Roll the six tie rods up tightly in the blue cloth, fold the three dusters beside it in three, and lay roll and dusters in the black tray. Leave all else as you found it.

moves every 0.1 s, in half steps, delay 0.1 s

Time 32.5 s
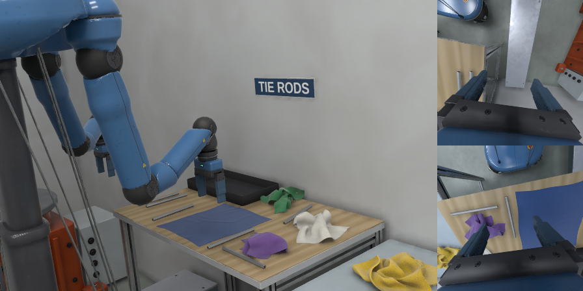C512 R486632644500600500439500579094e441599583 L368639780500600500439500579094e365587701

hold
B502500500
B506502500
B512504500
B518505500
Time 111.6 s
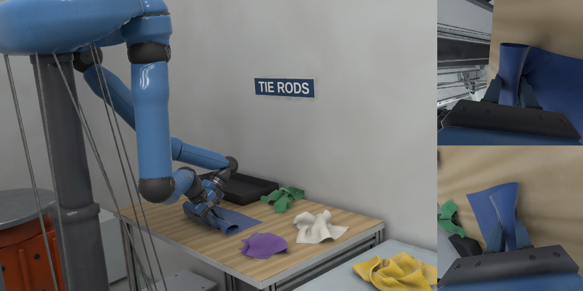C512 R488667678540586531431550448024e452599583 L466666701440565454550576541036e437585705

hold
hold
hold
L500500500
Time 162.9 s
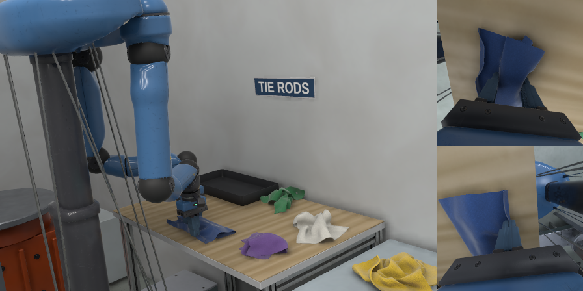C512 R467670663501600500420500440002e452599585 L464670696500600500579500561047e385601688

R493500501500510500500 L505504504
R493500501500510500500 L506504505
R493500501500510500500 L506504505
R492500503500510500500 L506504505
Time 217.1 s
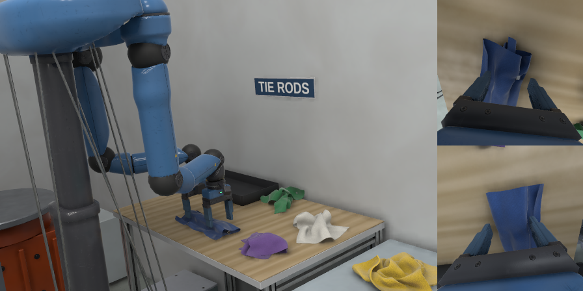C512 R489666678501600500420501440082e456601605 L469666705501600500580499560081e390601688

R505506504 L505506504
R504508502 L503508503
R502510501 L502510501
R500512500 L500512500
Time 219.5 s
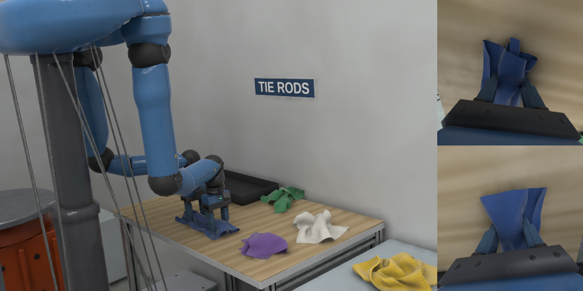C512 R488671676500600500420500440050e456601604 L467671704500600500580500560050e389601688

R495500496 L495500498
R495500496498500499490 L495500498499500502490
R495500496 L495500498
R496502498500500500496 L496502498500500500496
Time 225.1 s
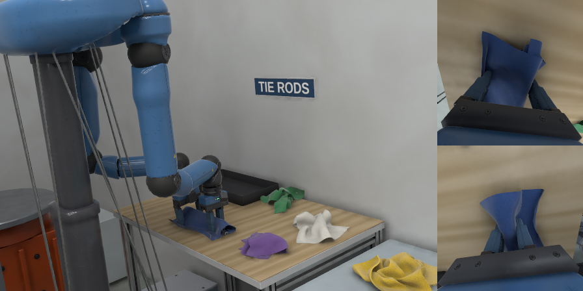C512 R486671675500600500420500440028e455601602 L462671698509599506579489560078e379601687

L487504501
L488504501
hold
hold
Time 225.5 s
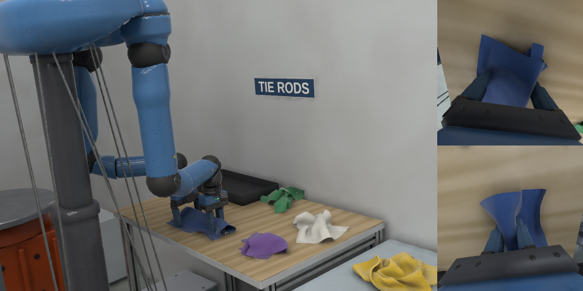C512 R486671675500600500420500440028e455601602 L460671698509599506579489560084e377600687

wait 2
L497496501499500502500
L497486501498502504492
L503478503498502504500
L506476505498500504478
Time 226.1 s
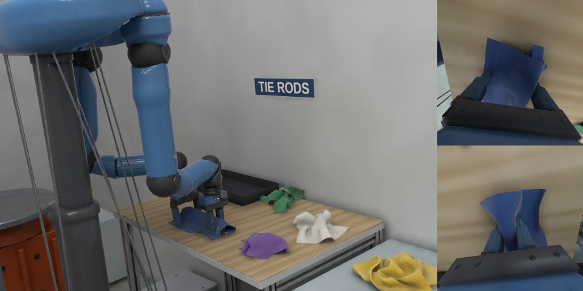C512 R486671675500600500420500440028e455601602 L460669698508600505580491560084e377600687

L510478507498500504500
L512482508498500505479
L513488510496500505500
L513494510497500503496
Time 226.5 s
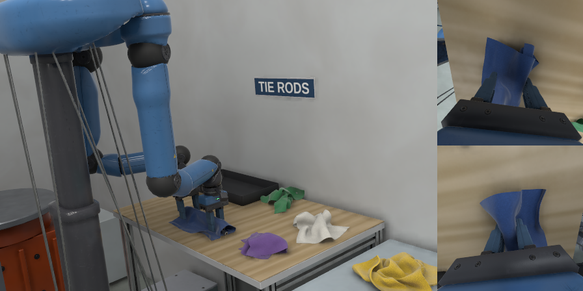C512 R486671675500600500420500440028e455601602 L462665700504600504580494560048e380601687

L508500508
L506500505500500500496
L505500502
L504500502499500502500
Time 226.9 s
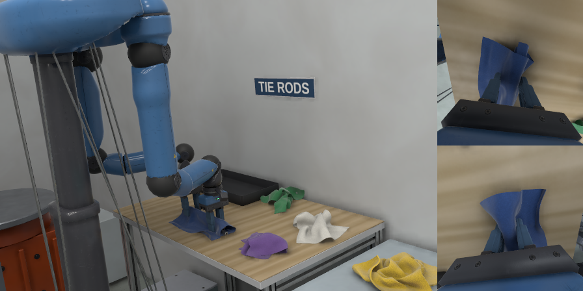C512 R486671675500600499420500440028e455601602 L464664702503600502580496560040e383601687

L502504501498500504500
L502510501496500505500
L500514500
L500514500499500502500
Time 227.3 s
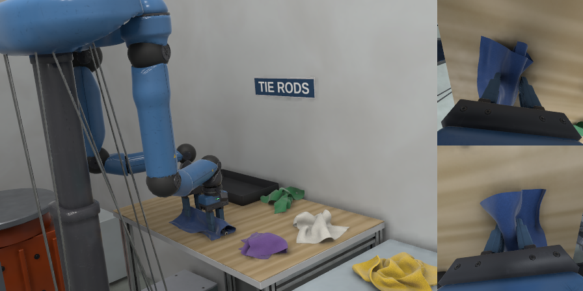C512 R486671675500600500420500440028e455601602 L464665702501600500580499560040e386601687

L500514500
L500514500
L500514500
L500514500
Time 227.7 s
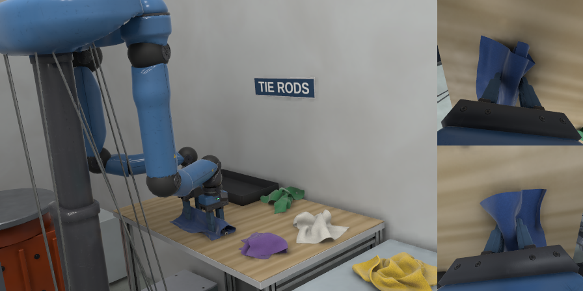C512 R486671675500600500420500440028e455601602 L465668702500600500580500560040e386601688

L500510500
L500508500500500500494
hold
L502500501
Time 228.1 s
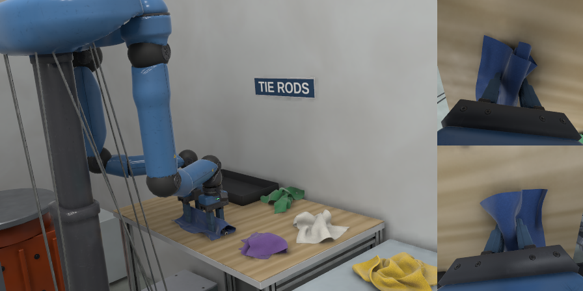C512 R486671675500600500420500440028e455601602 L464671702500600500580500560040e387601688

L502500501500500500490
L502500501
L502500501500500500497
hold
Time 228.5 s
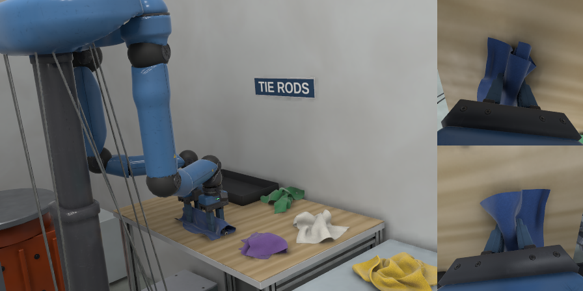C512 R486671675500600500420500440028e455601602 L465671702500600500580500560031e387601688

L500500500500500500494
hold
hold
hold
R500500500500500500510
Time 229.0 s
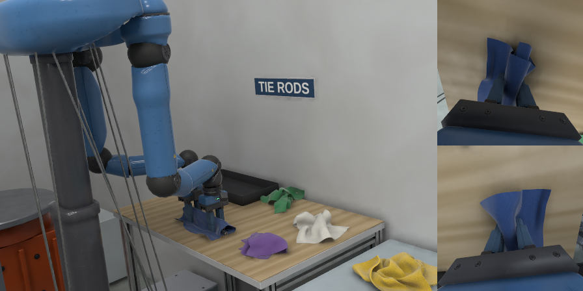C512 R486671675500600500420500440028e455601602 L465671702500600500580500560027e387601688

R502498501501500498507
R501498503503500497510
R497496507504500495500
R491498509505500494500
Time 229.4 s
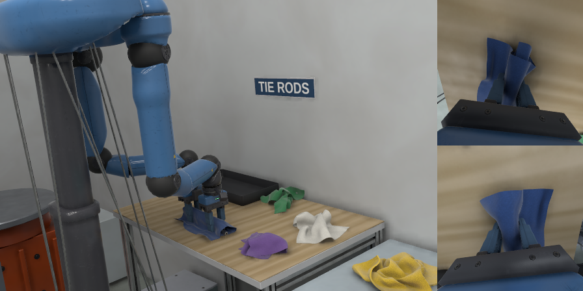C512 R486671675502600501420502440038e455601601 L465671702500600500580500560027e387601688

R489500510505500494500
R489502510505500494500
R494504508505500494500
R498508504
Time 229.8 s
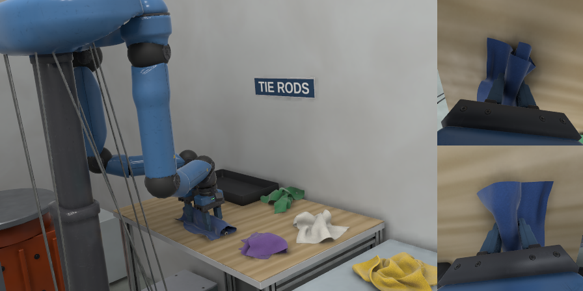C512 R484671677507600505421509440038e454601600 L465671702500600500580500560027e387601688

R500506500503500499500
R498504499500500500506
R497504497500500500500
R496502494500500500512
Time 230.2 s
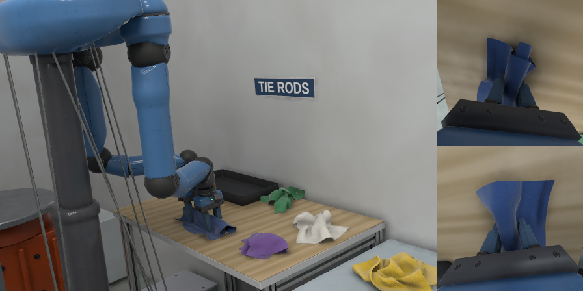C512 R483671678508599506421510440038e454601599 L465671702500600500580500560027e387601688

R496502494
R496502494500500500518
R495504491
R495504491500500500506
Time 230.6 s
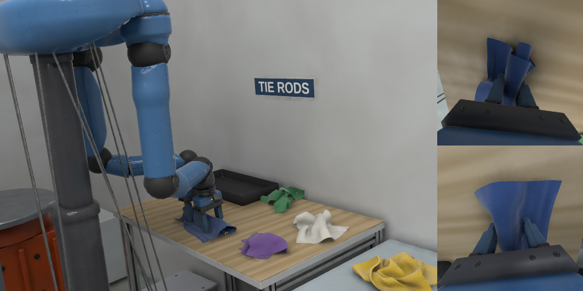C512 R483671677508599506420510440055e454601598 L465671702500600500580500560027e387601688

R496504489
R496504489500500500506
R498504490
R499504488498500499506
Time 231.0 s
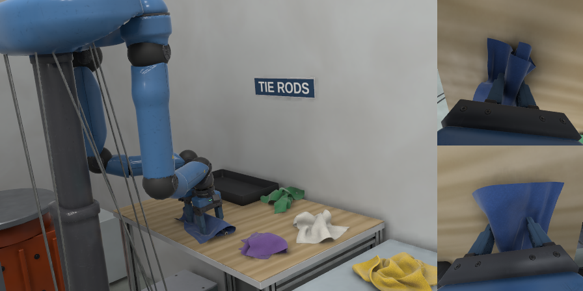C512 R482671675508599507420510440067e453601596 L465671702500600500580500560027e387601688

R497504488
R497504488501498498506
R498502486
R498504486498500499506
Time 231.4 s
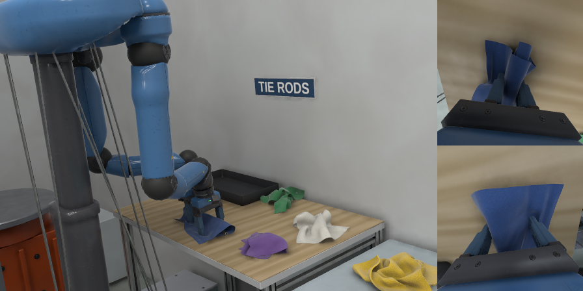C512 R481671674508599507421511440078e453601595 L465671702500600499580500560027e387601688

R499504488
R499504488500500500506
R499504488
R497504488498498499500
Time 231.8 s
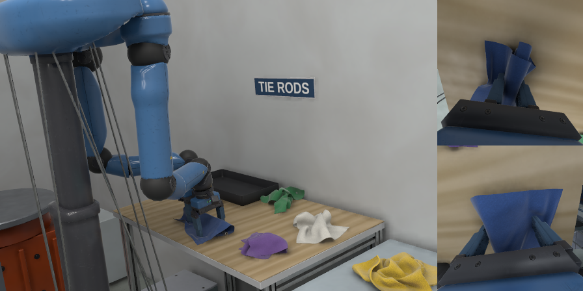C512 R481671672508599507420511441089e452600593 L465671702500600500580500560027e387601688

R499504488
hold
hold
hold
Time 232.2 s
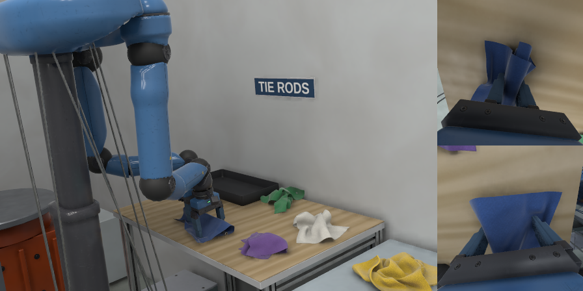C512 R481671671508599506420510440089e452600592 L465671702500600500580500560027e387601688

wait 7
R499494497
R497486497497500501492
R502478501497500503500
R506476505498500504478
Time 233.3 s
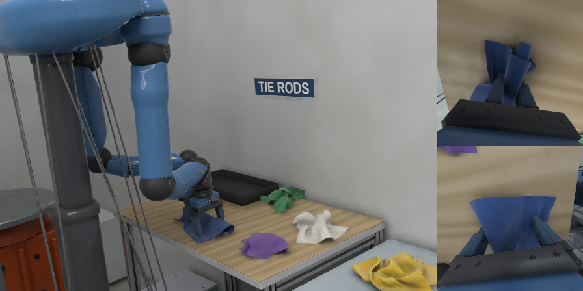C512 R481669670508600505420509440090e451600592 L465671702500600500580500560027e387601688

R509478509498500504500
R511482509496500505483
R512488512
R511494514497500503493
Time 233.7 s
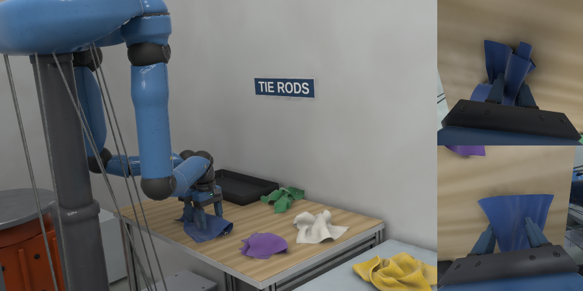C512 R483664672505600503420506440054e452601595 L465671702500600500580500560027e387601688

R509500509
R508500508499500502493
R506500505
R505500504
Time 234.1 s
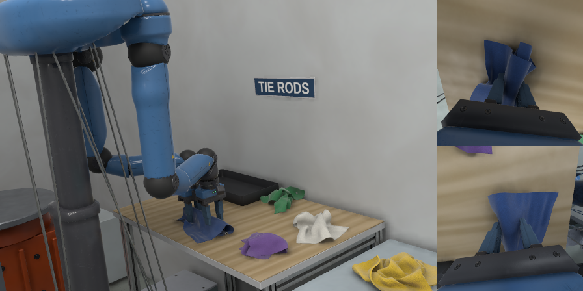C512 R485664674503600502420503440040e453601599 L465671702500600500580500560027e387601688

R503504503499500502500
R502510501496500505500
R500514500
R500514500
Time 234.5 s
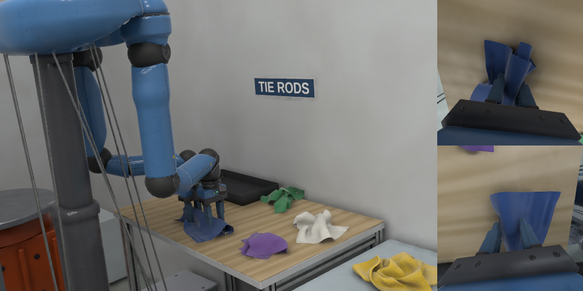C512 R485665674501600500420501440040e454601601 L465671702500600500580500560027e387601688

R500514500
R500514500
R500514500
R500514500
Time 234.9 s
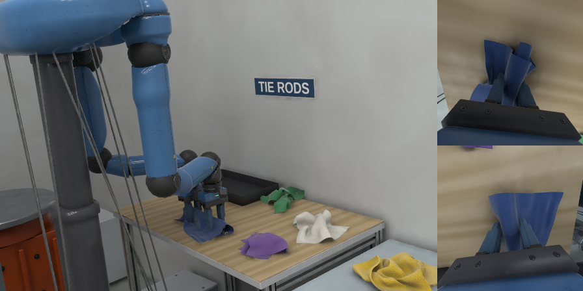C512 R485668674500600500420500440040e454601601 L465671702500600500580500560027e387601688

R500510500
R500508500500500500494
hold
R502500501
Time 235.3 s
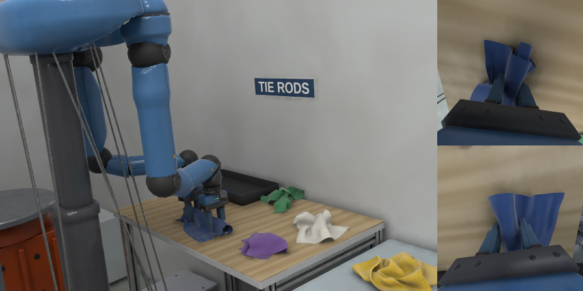C512 R485671674500600500420500440040e455601602 L465671702500600500580500560027e387601688

R502500501500500500490
R502500501
R502500501500500500497
hold
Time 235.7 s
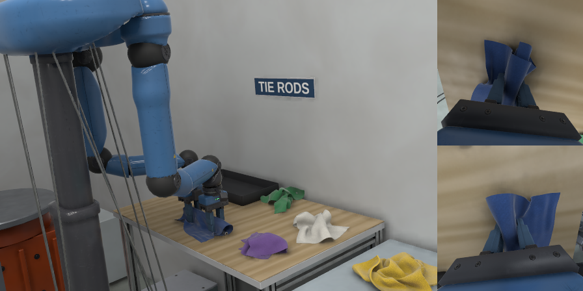C512 R486671674500600500420500440031e455601602 L465671702500600500580500560027e387601688

R500500500500500500492
hold
hold
hold
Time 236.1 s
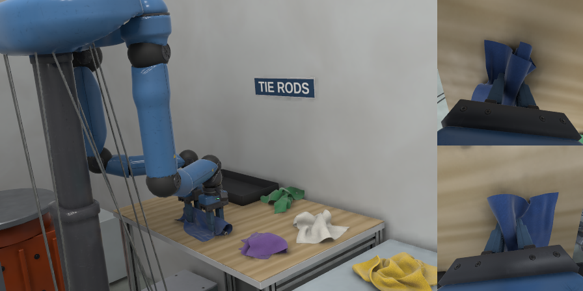C512 R486671674500600500420500440027e455601602 L465671702500600500580500560027e387601688

L499500502501500498510
L501500503501500498506
L505498504503500497513
L505498504504500495500
L505498504505500494514
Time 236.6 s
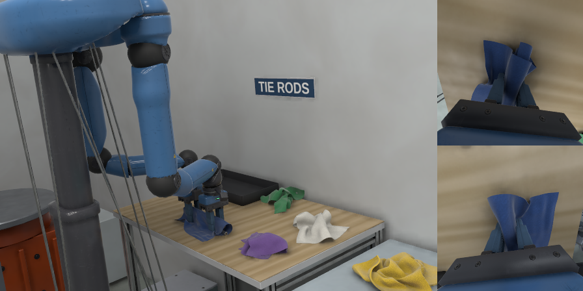C512 R486671675500600500420500440027e455601602 L465671702501600501580499560029e387601688

L502500501506500492500
L502502501506500492500
L500506500504500495500
L500510500502500496500
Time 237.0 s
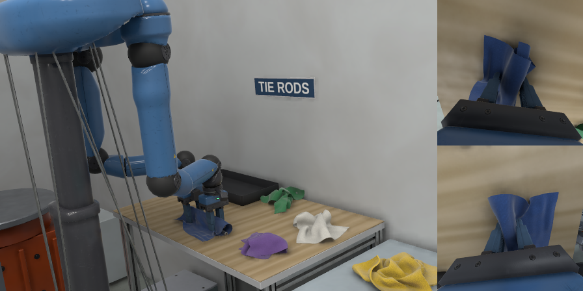C512 R486671675500600499420500440027e455601602 L466671703507600505580492560043e384601687

hold
L500506500501500498505
L498506499
L495506496500500500505
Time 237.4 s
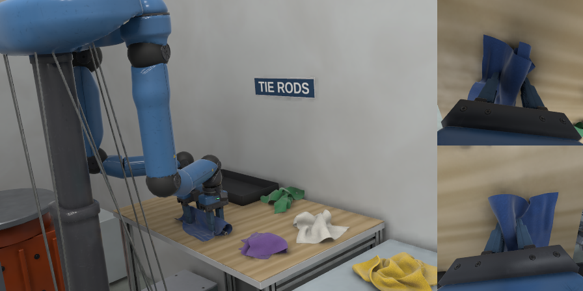C512 R486671674500600500420500440027e455601602 L466671703508599506580490559048e383601687

L494506495
L493506497500498500506
L493506497
L493506497503500499505
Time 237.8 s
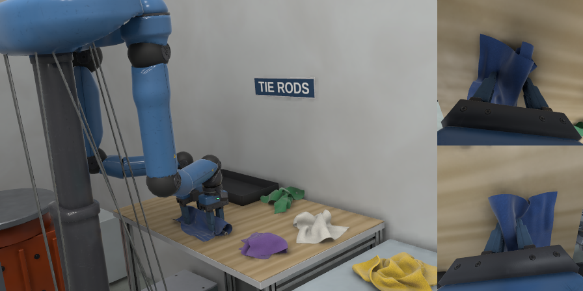C512 R486671674500600500420500440027e455601602 L465671702508600506580490560058e382601687

L493506497
L493508497500500500506
L493508497
L491508496500500500505
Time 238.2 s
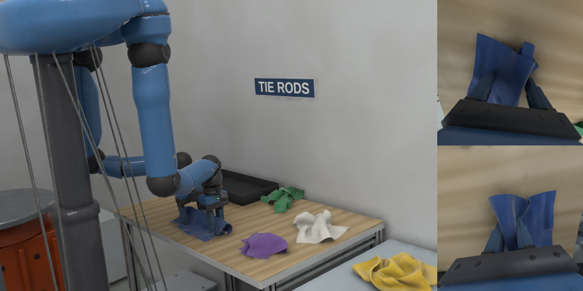C512 R486671674500600500420500440027e455601602 L464671702508599506579490560068e381601687

L492506494
L491508496
hold
hold
